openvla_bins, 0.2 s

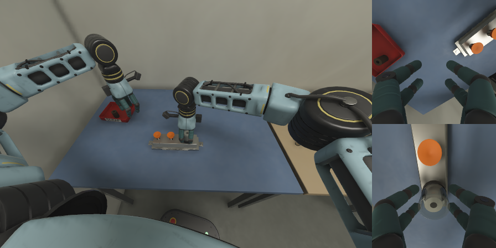R 5 46 541, 0 65 76, 10 -76 64, 48, tips 18 -32 131, 19 32 131, -19 33 131, -19 -33 131. L -235 -64 514, 0 65 76, 73 52 -45, 40, tips 19 28 131, 19 -28 131, -19 -28 131, -19 28 131. Base. Camera 524, 0 -64 -77

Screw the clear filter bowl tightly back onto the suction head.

128 128 128 128 73 64 109 128 128 128 128 128 128 128 128 128 128 128 128 128 128 128 128 128 128 92 128 128 128 128 128 128 128 128 128 128 128 128 128 128 128
